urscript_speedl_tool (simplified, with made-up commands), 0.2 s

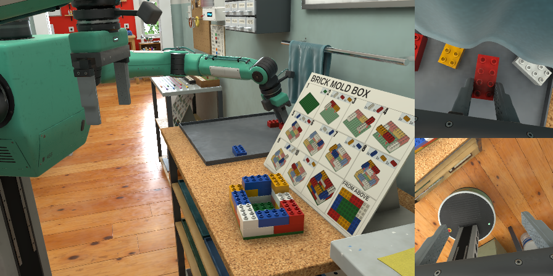R -167 144 586, 0 100 0, -18 0 -98, 110. L 253 392 1230, 38 92 13, 32 0 -95, 30. Base. Camera 451, -2 33 94, 100 5 0

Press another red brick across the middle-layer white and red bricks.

right: speedl(in_tool([0.000, 0.000, 0.000, 0.00, 0.00, 0.00]), a=5)
right: rq_move(0)
left: speedl(in_tool([-0.067, 0.027, -0.117, -0.15, 0.00, 0.36]), a=5)
left: rq_move(206)
set_base([0.000, 0.000, 0.00])
